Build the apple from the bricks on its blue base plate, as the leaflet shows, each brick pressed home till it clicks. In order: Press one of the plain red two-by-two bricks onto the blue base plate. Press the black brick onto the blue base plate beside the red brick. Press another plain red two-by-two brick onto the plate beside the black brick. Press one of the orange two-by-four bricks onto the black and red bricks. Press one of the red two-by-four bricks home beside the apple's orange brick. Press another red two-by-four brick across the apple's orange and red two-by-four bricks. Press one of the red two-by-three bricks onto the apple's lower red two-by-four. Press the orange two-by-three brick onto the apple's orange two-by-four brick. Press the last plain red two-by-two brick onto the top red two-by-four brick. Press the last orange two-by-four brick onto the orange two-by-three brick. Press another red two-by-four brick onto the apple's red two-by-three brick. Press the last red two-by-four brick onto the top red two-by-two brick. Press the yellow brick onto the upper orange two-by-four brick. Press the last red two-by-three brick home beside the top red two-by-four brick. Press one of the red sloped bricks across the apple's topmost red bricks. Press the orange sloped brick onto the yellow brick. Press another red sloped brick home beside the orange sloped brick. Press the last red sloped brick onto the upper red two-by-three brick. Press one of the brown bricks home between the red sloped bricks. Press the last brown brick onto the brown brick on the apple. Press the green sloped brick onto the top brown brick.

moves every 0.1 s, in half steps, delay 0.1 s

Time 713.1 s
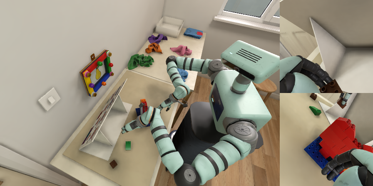C549 R555698382500600499404500474042t513512604i518566605m503566605e573652463 L497682343481594528584501554026t513480604i518441605m503440605e554639273

L565470585500524500500
L563472584500522500500
L563474584501522498500
L563478584501522498500
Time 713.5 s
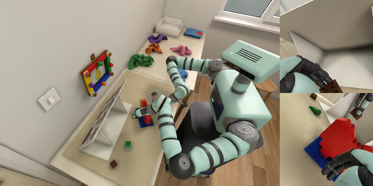C549 R555698382500600499404500474042t513512604i518566605m503566605e573652463 L510677359485594531591501541026t513480604i518441605m503440605e550637282

L559488576500520500500
L549502562500518500500
R503498500 L530520538
L512532514501504498500
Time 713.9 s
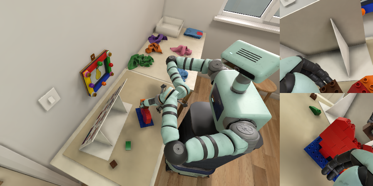C549 R555698382500600499404500474042t513512604i518566605m503566605e573652463 L523675377491594533597501526026t513480604i518441605m503440605e546636293

L504522501
hold
hold
hold
hold
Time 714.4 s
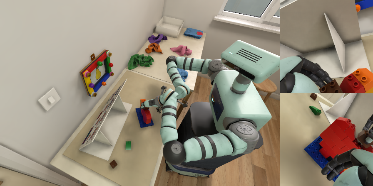C549 R555698382500600499404500474042t513512604i518566605m503566605e573652463 L523680378492594533597500525026t513480604i518441605m503440605e546639295

hold
L501498498
R501498498 L500498497
hold
hold
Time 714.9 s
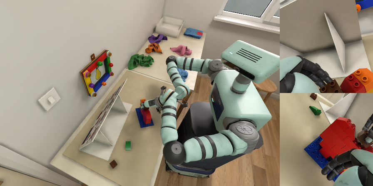C549 R555698382500600499404500474042t513512604i518566605m503566605e573652463 L523680377492594533597500525026t513480604i518441605m503440605e546639294

L502498501
hold
L503500500
L503504500
L503508500502498501500
L502508501
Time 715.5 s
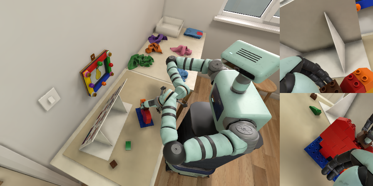C549 R555698382500600499404500474042t513512604i518566605m503566605e573652463 L523681377492594533597500525026t513480604i518441605m503440605e546640294

L500506500
L501504498
L503504500
L503506500
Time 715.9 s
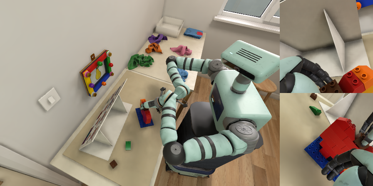C549 R555698382500600499404500474042t513512604i518566605m503566605e573652463 L523682378491594534597500526026t513480604i518441605m503441605e547641294

L503506500
hold
hold
L502512501t502473490i499517495m500509497
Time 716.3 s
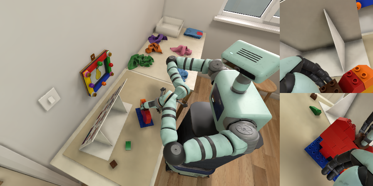C549 R555698381500600499404500474042t513512604i518566605m503566605e573652463 L523683377491594534597500526026t513480604i518441605m504441605e547642294

L502516501t503471489i499518494
L501516498
L501520498i499519494
hold
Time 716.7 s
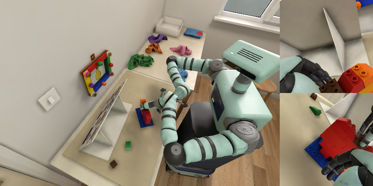C549 R555698381500600499404500474042t513512604i518566605m503566605e573652463 L523684377490593534597501525025t514479604i518441605m503441604e547643294

hold
hold
L502510501t500485496i499510498m500505499
L502504501t500499500i500500501m500500501
L500502500t500501500i500499500m500499500
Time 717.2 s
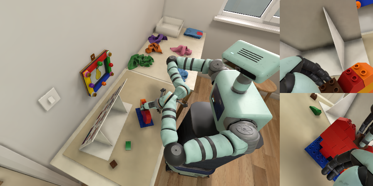C549 R555698381500600499404500474042t513512604i518566605m503566605e573652463 L523684377490594534597501525026t514479604i518441605m503440604e547643294

L500500500t500501500i500499500m500498500
L502494501t500501499i500498499m500498499
R503496500 L504486501t500501500i500497500m500497500
L503470500t499507500i500494500m500495500
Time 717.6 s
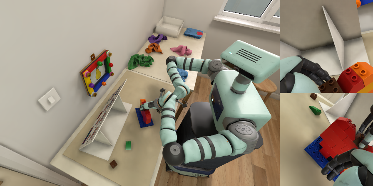C549 R555698382500600499404500474042t513512604i518566605m503566605e573652463 L523684378491594534597500526031t514482604i518439605m503438605e547643294

L501454496t499506500
L489456478496496499500i499497500
L476470454494492498500
L462486432492488497500t499500500
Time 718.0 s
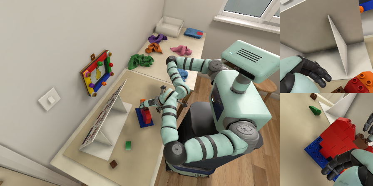C549 R555698382500600499404500474042t513512604i518566605m503566605e573652463 L522677375491594532596500527041t514487604i518434605m503434605e547637293

L454498416490486498500
L451510409488484496500
L451520409488484496500
L452524412489484495500
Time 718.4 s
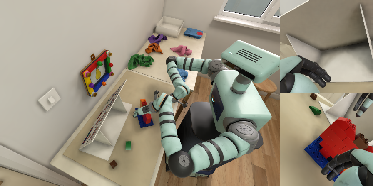C549 R555698381500600499404500474042t513512604i518566605m503566605e573652463 L512677358490596525593500537041t513488604i517434605m503434605e550635282

L452526415489484495500
L451526414488484496500
L451528414488484496500
L452528415491484496500
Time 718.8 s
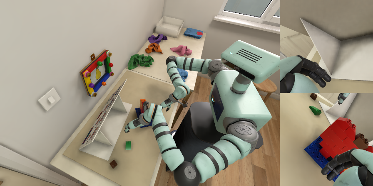C549 R555698381500600499404500474042t513512604i518566605m503566605e573652463 L500683338492598515588500547041t513488604i517434605m503434605e554637273

L452530415491484496500
L452534415489484495500
L454536416490484493500
L454536419492486494500
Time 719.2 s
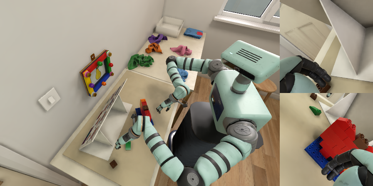C549 R555698381500600499404500474042t513512604i518566605m503566605e573652463 L489691318495600507582500558041t513488604i517434605m503434605e556639269

L457536423491486496500
L465530439492488497500
L476520458494492498500
L489508478
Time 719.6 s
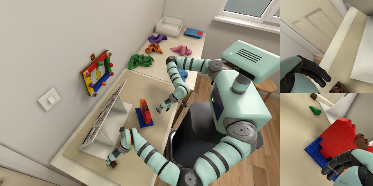C549 R555698381500600499404500474042t513512604i518566605m503566605e573652463 L479699301500600501575500566041t513488604i517434605m503434605e556643270

hold
L503496502
hold
hold
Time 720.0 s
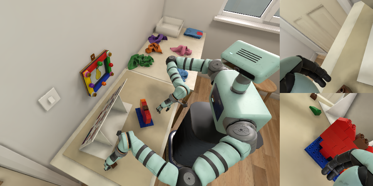C549 R555698381500600499404500474042t513512604i518566605m503566605e573652463 L478701298500600500574500567041t513488604i517434605m503434605e556644271

hold
L502496504
L504496505
hold
hold
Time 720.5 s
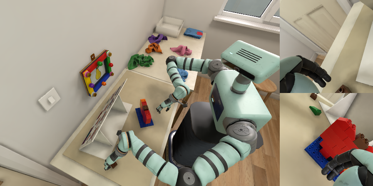C549 R555698381500600499404500474042t513512604i518566605m503566605e573652463 L478701299500600500574501567041t513488604i517434605m503434605e556644271

L502496501
hold
L502502501
L503514500
L503522500
L503526500
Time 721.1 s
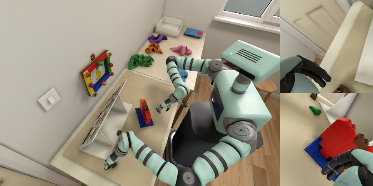C549 R555698381500600499404500474042t513512604i518566605m503566605e573652463 L478703299500600500574500567041t513488604i517434605m503434605e556645271

L502524501
L502516501
L502508501t500494500i500505500m500505500
L504504501t500489500i500511500m500510500
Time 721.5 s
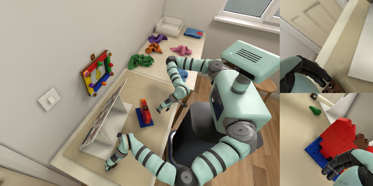C549 R555698381500600499404500474042t513512604i518566605m503566605e573652463 L478708299500600500574500567041t513488604i517434605m503434605e556648272

Lt500488500i500512500m500511500
L502494501t500498500i500501500m500500501
L505482506t501491498i500504499m500500499e495488504
L511466515500502500500t502482495i500508497m500503498
